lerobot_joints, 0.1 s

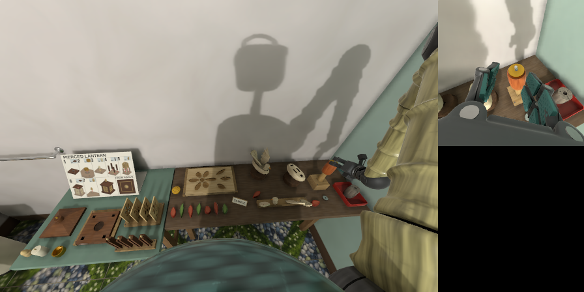R joints 131 30 -41 118 -39 54 -135, 583 -718 287, 76 -26 -59, -53 -77 -34, 56. Torso joints 844. Camera 132 -8 917, 72 -7 -69, -9 -100 0
{"j1.pos": 131.4, "j2.pos": 30.1, "j3.pos": -40.6, "j4.pos": 117.6, "j5.pos": -39.2, "j6.pos": 54.4, "j7.pos": -134.9, "grip.pos": 50, "t1.pos": 843.9}

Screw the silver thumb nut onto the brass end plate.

{"j1.pos": 133.5, "j2.pos": 34.2, "j3.pos": -39.7, "j4.pos": 117.5, "j5.pos": -42.6, "j6.pos": 52.2, "j7.pos": -128.6, "grip.pos": 41, "t1.pos": 843.2}
